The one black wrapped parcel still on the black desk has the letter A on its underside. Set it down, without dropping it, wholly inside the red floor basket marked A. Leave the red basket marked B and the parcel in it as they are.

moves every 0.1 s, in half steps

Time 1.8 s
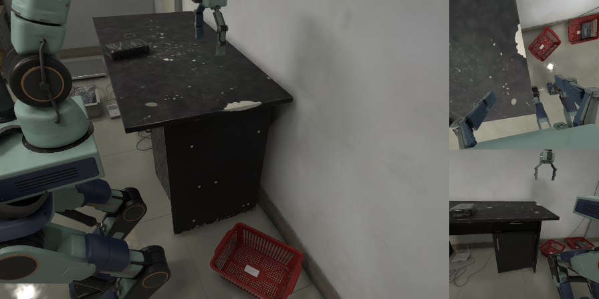C539 R492585478501600500546500411138e436489416

hold
R494502506
R484504518
R465506535501498498500
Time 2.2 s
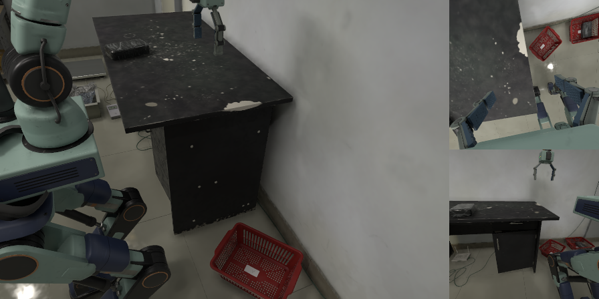C539 R490586481501600500546500411138e436489416

R450510551
R435512565503496497500
R430514572506494496500
R428514573508492494500
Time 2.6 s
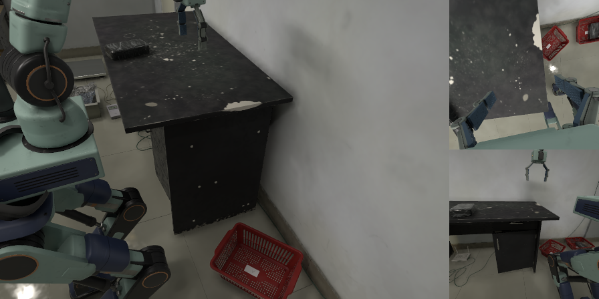C539 R476588495504600503549501413138e433490420

R430516574509492492500
R430516574508492494500
R428516573508492494500
R430516572508492494500
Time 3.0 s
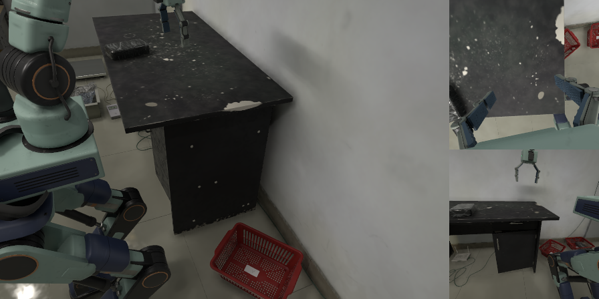C539 R461592511508599509554503416138e430491426

R428516571508492494500
R428516573510492495500
R430516574510492495500
R430518572508492494500
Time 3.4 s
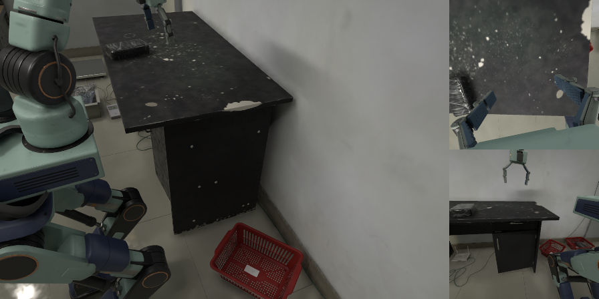C539 R445595527512598515559505420138e427494435

R430520574508490494500
R428520573510490495500
R430520572510492495500
R430520574510492495500
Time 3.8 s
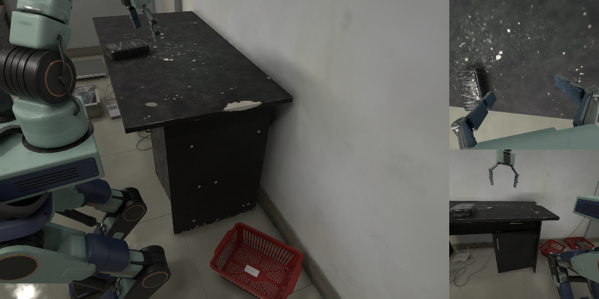C539 R430600543515596522565507424138e422500445

R430522574510490495500
R430522572510490495500
R430524572510492495500
R430524574509492497500
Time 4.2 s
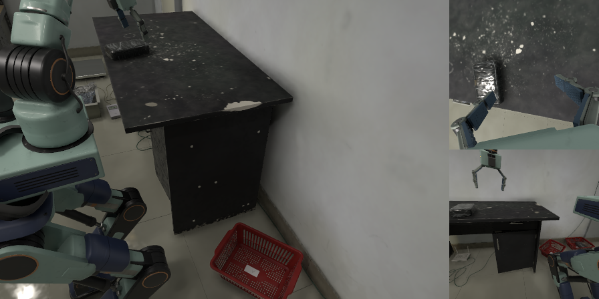C539 R415605559517594529570509429138e414508456

R430526572509490497500
R430526572510490495500
R428528571510492495500
R433528571509492497500
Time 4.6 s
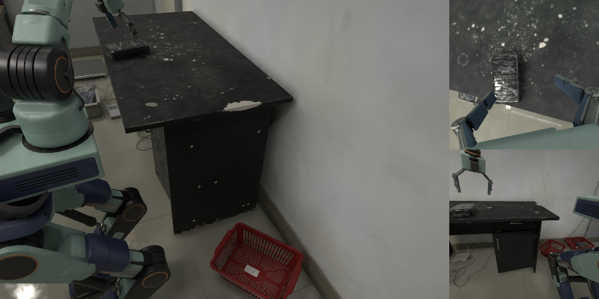C539 R400610575518592535574511434138e405521467

R439528564507494498500
R449524553
R465518537504498499500
R482510522
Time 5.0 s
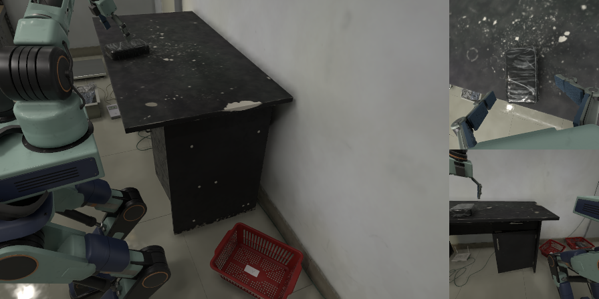C539 R391615584518591537576512436138e398535474

hold
hold
hold
R500500500
hold
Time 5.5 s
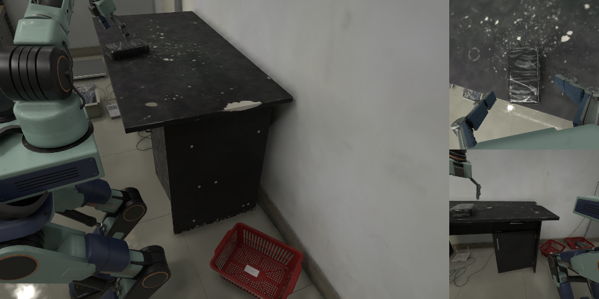C539 R390615586517591539576513436138e397536475

R504504506
R513512513
R522528524504504499500
R527540534508506501500
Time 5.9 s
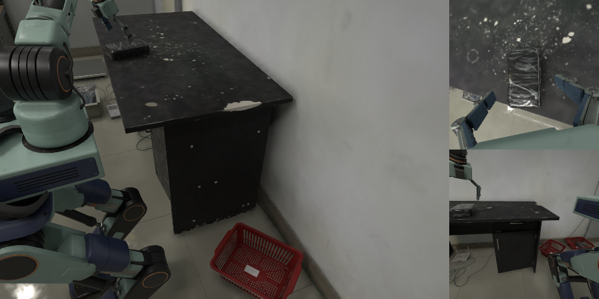C539 R392618588518590539575513436138e398540476

R524550535
R517552531504502499500
R510546522
R505532516
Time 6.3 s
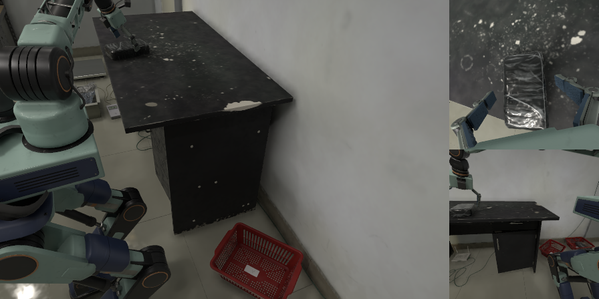C539 R396628594519589541574515434138e398553480

R504524514
R503522511
R502516507
hold
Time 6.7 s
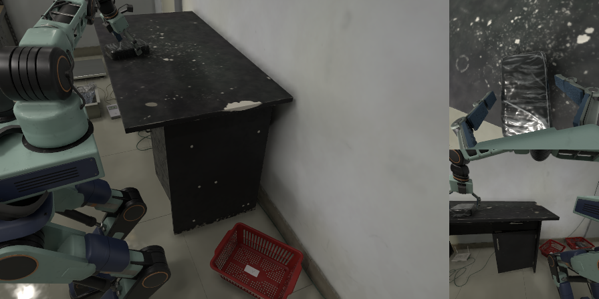C539 R397633597519589542574515434138e397562481

hold
R502500501500500500460
R502500501500500500460
R500502500500500500460
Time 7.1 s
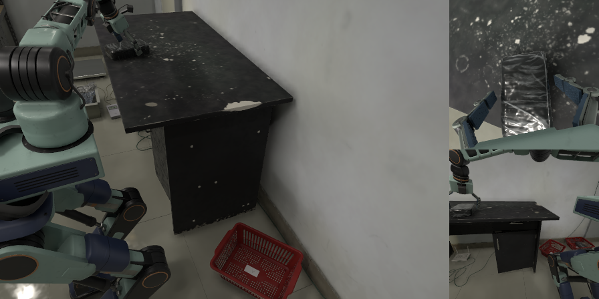C539 R397633597519589542574515434136e397562481

R500500500500500500460
R500500500500500500460
R500500500500500500490
R500496500500500500490
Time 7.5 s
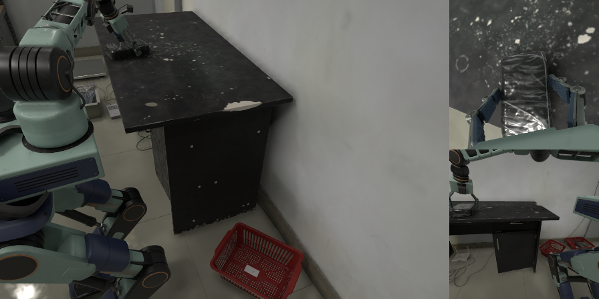C539 R397633597519589542574515434115e397562481

R500484500500500500490
R501466498
R504442489
R507426479
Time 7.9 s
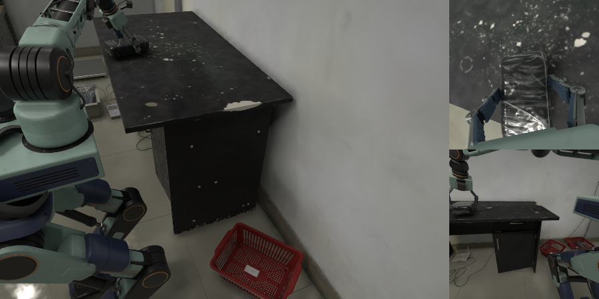C539 R398627596519589542574515434115e398555480

R511422468499500502500
R513432460e526402471
R512452464e523426474
R507470473
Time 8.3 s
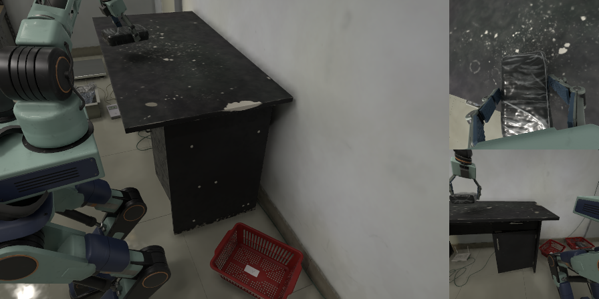C539 R400613589518589542574516435115e402535475

R504488487
hold
R500498500
hold
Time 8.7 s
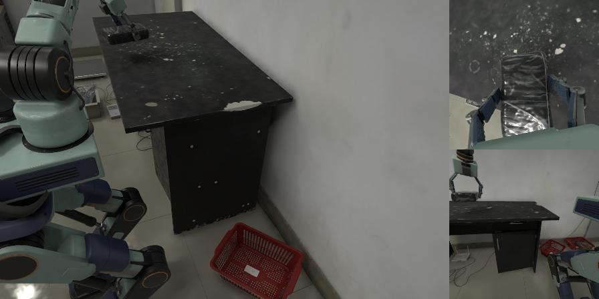C539 R401612587519589542574515434115e403533473

hold
R501498498
R509498490
R520498477
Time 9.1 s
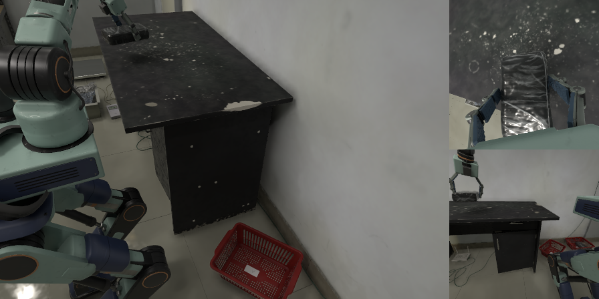C539 R401612587519589542574515434115e403531473

R536496461
R549496447500502500500
R564496433497506501500
R572496422497508501500
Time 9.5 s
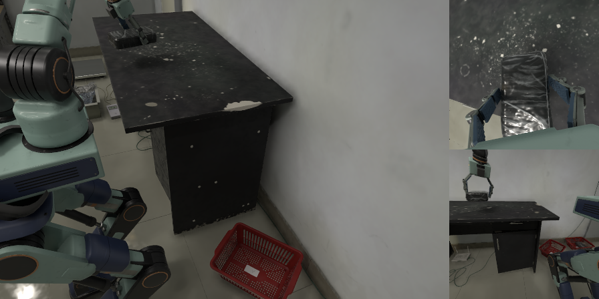C539 R413612574519589542572516433115e409519465

R575496419497510501500
R576496415498512499500
R575496419497514501500
R573496419497516501500
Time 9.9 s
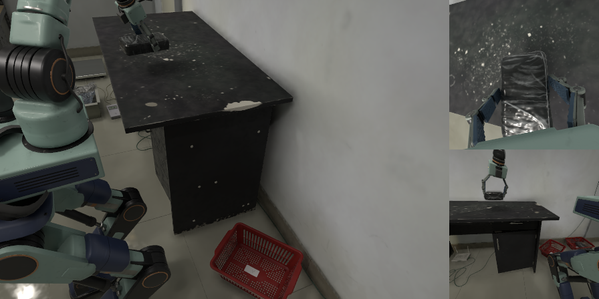C539 R429611556522589540566516427115e414506454

R577498418496516501500
R575498419498514499500
R575496419498516499500
R575496417497516501500
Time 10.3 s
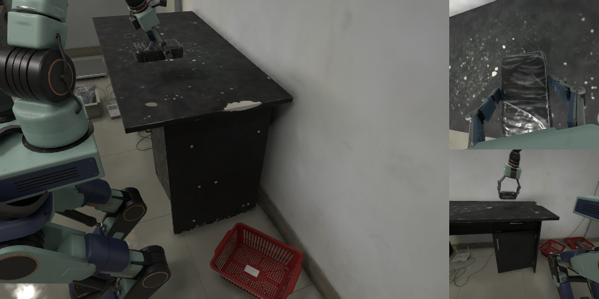C539 R445611538526589536557516420115e417498444

R575498419497514501500
R575498419497514501500
R573496419497516501500
R575496417497516501500
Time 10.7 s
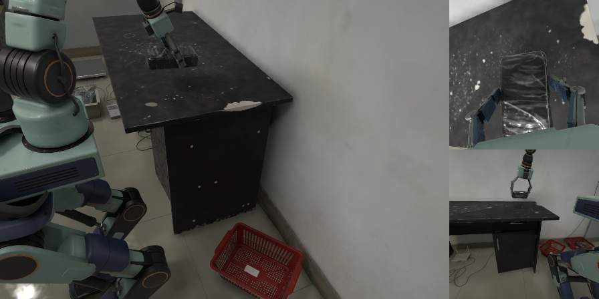C539 R459611523529590533549516414115e421493434

R575498417500514500500
R575498419500514500500
R575498419497516501500
R575498419497516501500
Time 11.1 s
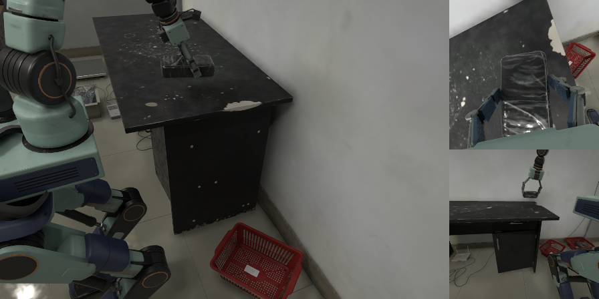C539 R478611503532590529538516409115e425489426

R575496419500514500500
R573498419500514500500
R575498419497516501500
R575498419497516501500
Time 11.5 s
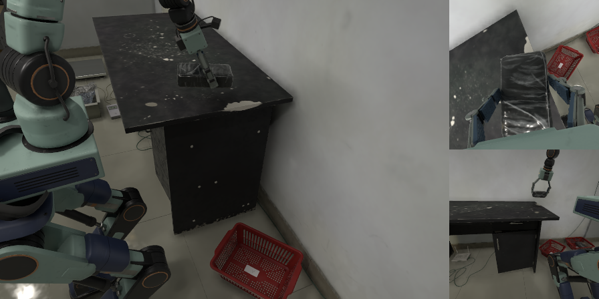C539 R494611485534591525528515405115e429488419

R575498419499516502500
R575498417500514500500e530500468
R573498419498514499500
R573502419500514500500
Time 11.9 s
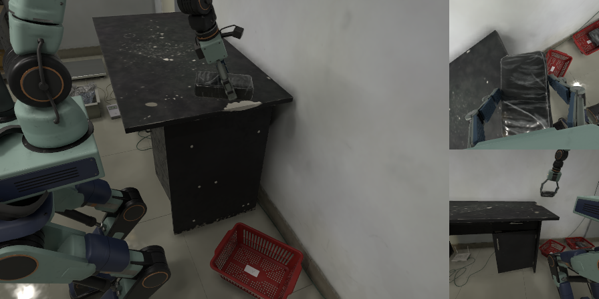C539 R510611467536591521518515403115e435488412

R572510420500516500500
R572522422499516502500
R568536427499514502500
R565552429500514500500
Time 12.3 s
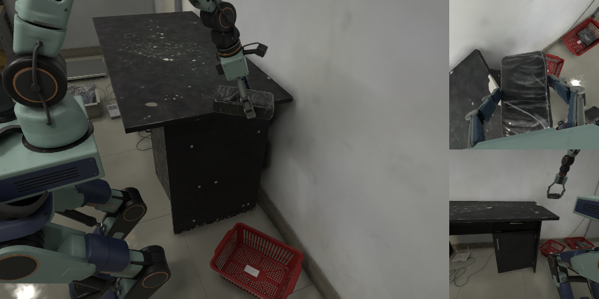C539 R525618450537591517507516401115e444490408

R559566435500516500500
R550574445498514499500
R543584451498514499500
R538590460500514500500
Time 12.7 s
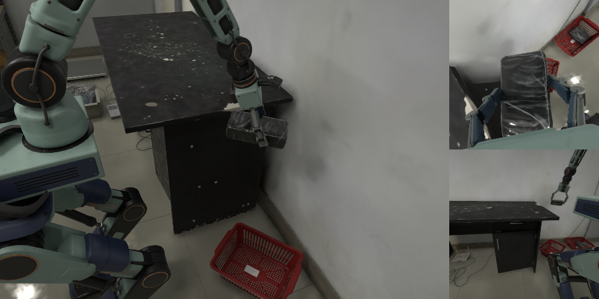C539 R536635438538592513496515401115e459499410

R533598464500516500500
R527600469500516500500
R521602475500514500500
R518602478500514500500
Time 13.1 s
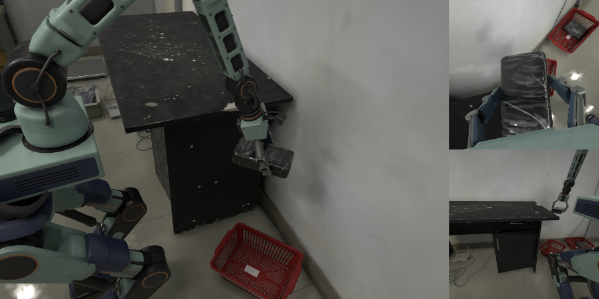C539 R541655433539592509486516402115e473514416

R516604482500514500500
R513606485500514500500
R510606489500512500500
R509604490500510500500
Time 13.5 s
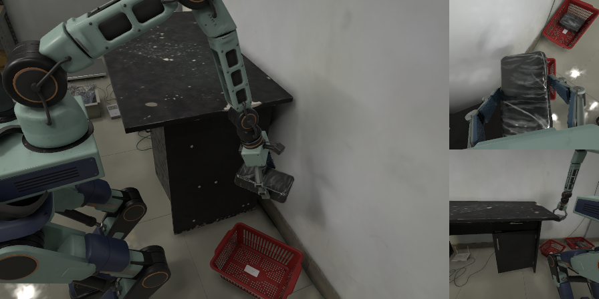C539 R545681428539592505475516404115e483532422

R507608492499510502500
R504608495500508500500
R501608496
R501604498
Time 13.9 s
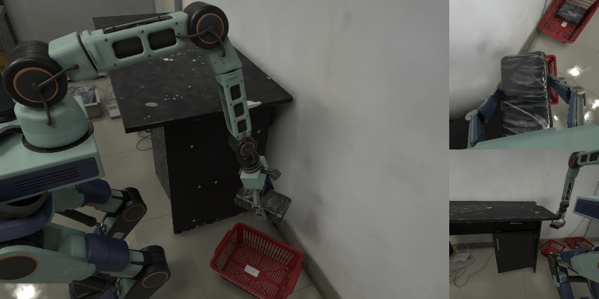C539 R546705427539592503471515406115e490554426

R500594500
R499576502
R499556502
R500536500
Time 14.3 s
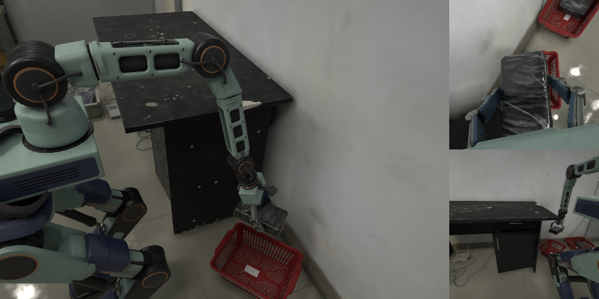C539 R546720427539592503471516406115e491572426

R500516500
hold
hold
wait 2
R500502500
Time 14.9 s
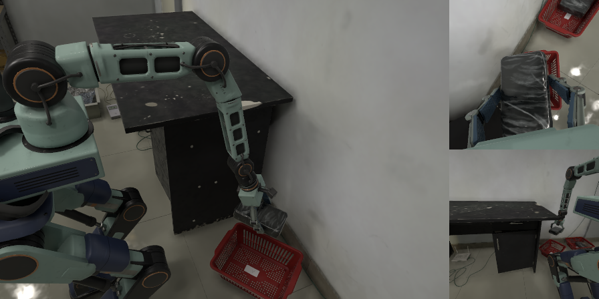C539 R546722427539592503471516406115e491574426

R500512500e499514504
R498524499e499524504
R497534501e499534502
R499542502e500542500
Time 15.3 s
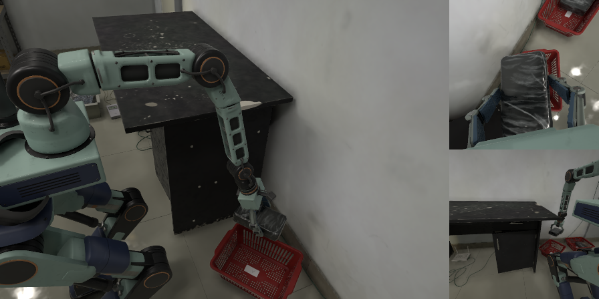C539 R546727427539592503471516406115e491579427

R499548502e501548498
R500548500e501546498
R500544500e501544498
R500538500e500538500
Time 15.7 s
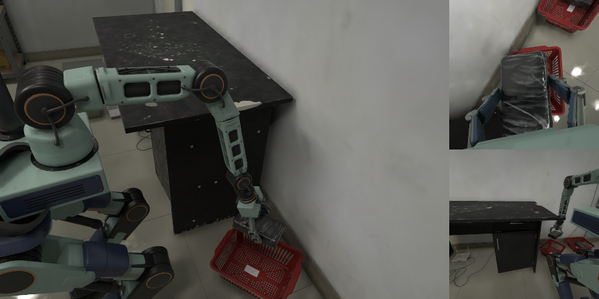C539 R546738427539592503471516406115e491590426

R500536500e500536500
R500536500e501536498
R500536500e501536498
R500532500e500532500
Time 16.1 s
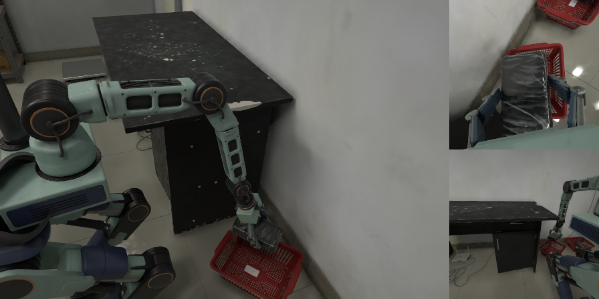C539 R546746427539592503471516406115e491598426

R500530500e503530499
R500534500e503534499
R500544500e500544500
R500544500e500544500
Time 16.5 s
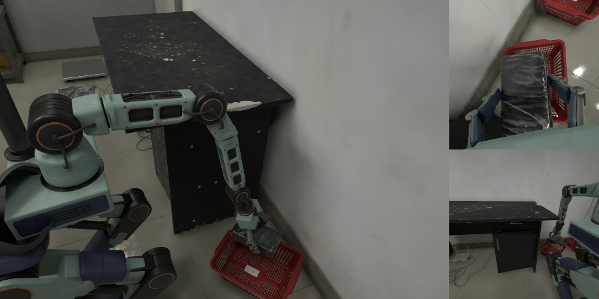C539 R546754427539592503471516406115e491607427

R500542500e500542500
R500540500e500540500
R500542500e500542500
R500540500e501540498
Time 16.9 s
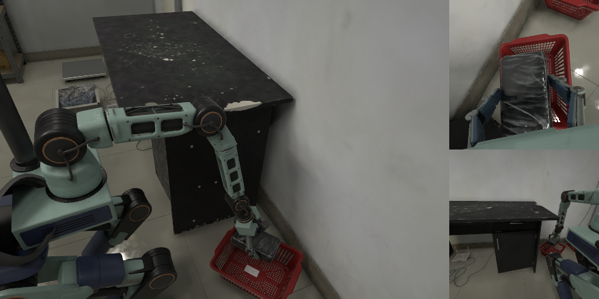C539 R546764427539592503471516406115e491617427

R500534500e501534498
R498530499e503530499
R498528499e503526499
R500522500e503522499
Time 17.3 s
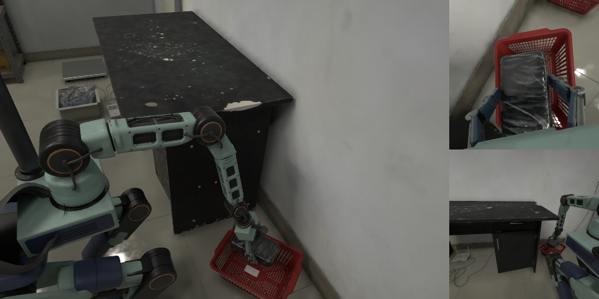C539 R546771427539592503471516406115e491624426

R502510501e500510500
Re500502500
hold
hold
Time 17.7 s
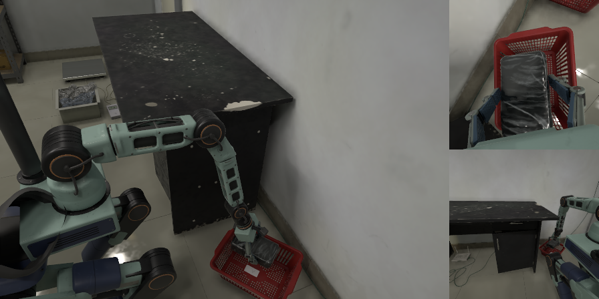C539 R546773427539592503471516406115e491625427

hold
hold
R501512496
R506528489501502498500
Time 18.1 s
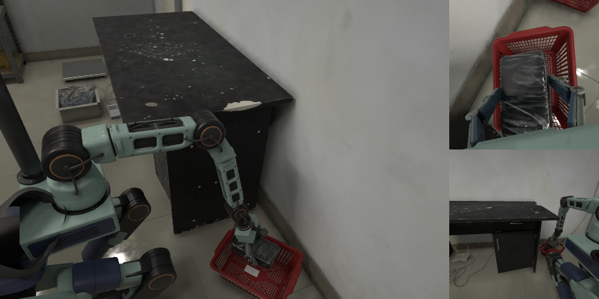C539 R547775426539592503471515406115e491627426

R509552484499506496500
R512566483498506493500
R509576486497506491500
R506580489497508491500
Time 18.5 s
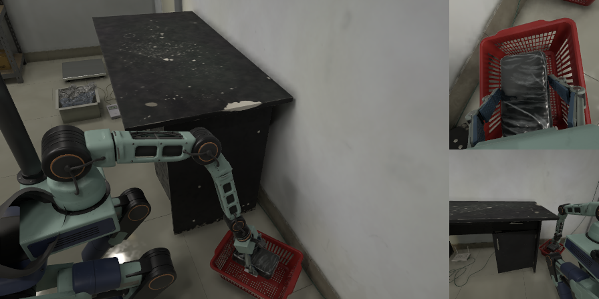C539 R549790423544590499467516407115e489642427

R502582494498506493500
R501578498
R499568502
R499552502
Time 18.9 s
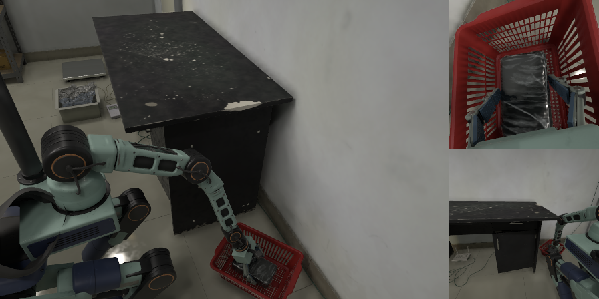C539 R549805422545589498465515408115e481663427

R499534502
R500524500
R500518500
R500516500
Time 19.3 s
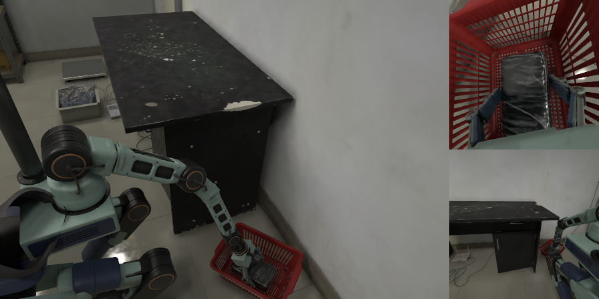C539 R549812423546589498465516408115e477671425

R500508500
hold
hold
hold
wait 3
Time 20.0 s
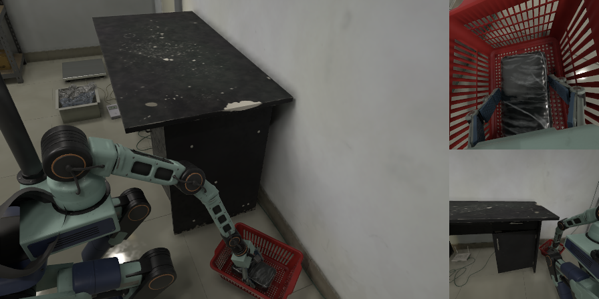C539 R549813423546589498465516408115e477672424

R499502502e504504487
R499506502e506506475
Re506504481
hold
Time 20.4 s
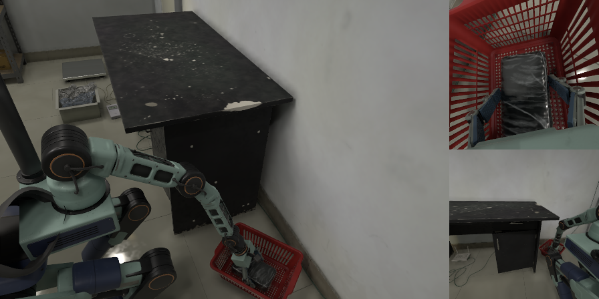C539 R549813423546589497465515407115e477673422

hold
hold
R498506499500500500515
hold
